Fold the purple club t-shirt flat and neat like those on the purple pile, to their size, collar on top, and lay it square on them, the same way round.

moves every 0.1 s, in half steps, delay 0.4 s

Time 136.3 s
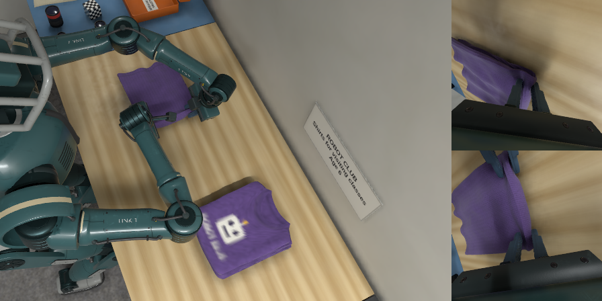C562 R471781417511589545539538416017e499737326 L500780432458589521540538416017e454720451

L500500504500500500497
L500500502
R500502502500500500495 L500500500500500500497
hold
hold
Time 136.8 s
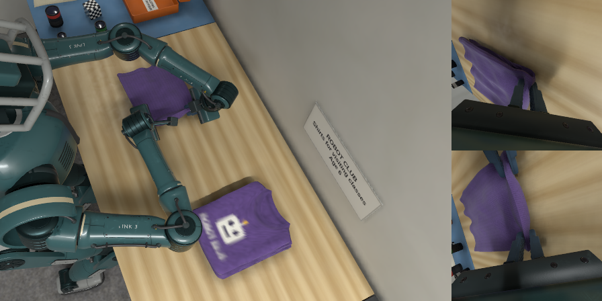C562 R471781418508585552537546420013e498740321 L499780433455585528537547420012e456721446

L500502502500500500495
L500502502500500500495
hold
hold
hold
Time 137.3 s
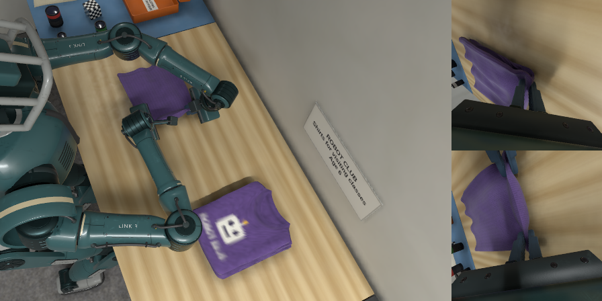C562 R471781419508585553537547420009e498740322 L499779433455584528537547420008e456721446

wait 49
R500500500 L500500500498500498500e502488500
R500496502 L500496500e498484502
R500488502496500498500 L500488502496500498500e496482506
R500480502494500498500 L500480502496500498500e495478508
R498468504494500498500 L498468504494500498500
R496460504492500497500 L498460504492500497500
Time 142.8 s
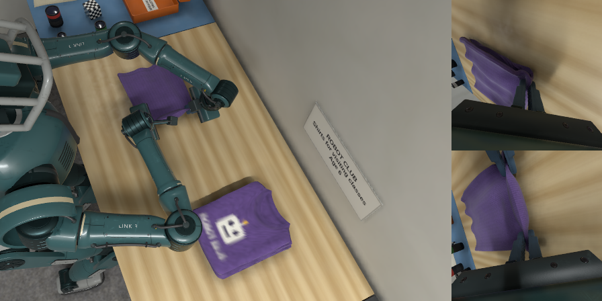C562 R471781419508585553537547420009e498740322 L499779433455585528538547420007e456720446

R496452504490500495500 L498454504490500495500
R496446506490500495500e500448532 L498448504488500495500e483460521
R496444504488500495500 L496444504488500495500e483452517
R496442504486500493500 L496442504488500495500e481456517
R496442504486498493500 L496442504486500493500
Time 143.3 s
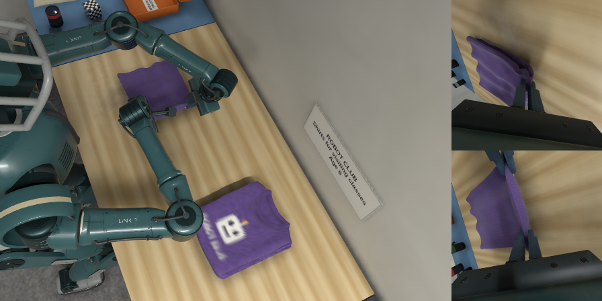C562 R470773420510587548538541417008e499735326 L499771434457587523539541417007e454714449

R496444502486498493500 L498444502486500493500
R496444502486500493500 L498444500486500493500
R496442502486500493500 L498442500486500495500
R496444500486500493500 L496444500486500495500
R496444500486500493500 L498444500484498493500
